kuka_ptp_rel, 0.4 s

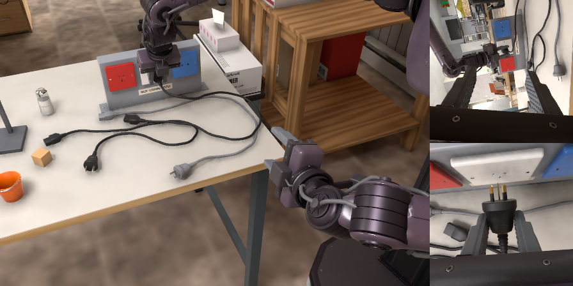R joints 95 60 -111 54 -79 -14 6, 494 -643 121, -8 -43 -90, -98 20 -1, 30. L joints 58 25 -61 81 -53 35 116, 491 -115 235, -24 -95 -20, 27 14 -95, 60. Torso joints 736. Camera 892 320 744, -40 -65 -65, -85 53 -1

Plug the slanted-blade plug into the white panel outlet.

R: PTP_REL {A1 -1.35, A2 1.09, A3 2.22, A4 -5.18, A5 1.59, A6 8.13, A7 -6.07}
R: GRIP(0.0)
